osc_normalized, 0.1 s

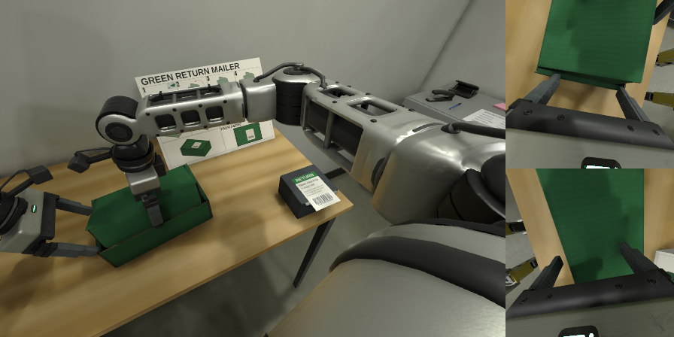R 468 -19 970, 7 13 -99, 100 -4 6, 106. L 495 115 942, -2 -49 -87, -100 5 0, 104. Base. Head -36 45. Camera 104 -48 1351, 57 -42 -71, -59 -81 0

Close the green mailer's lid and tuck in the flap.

[-0.011, 0.002, -0.008, -0.005, 0.014, -0.006, -0.93, 0.000, 0.000, 0.000, 0.000, 0.000, 0.000, -0.90, 0.000, 0.000, 0.000, 0.000, 0.000]
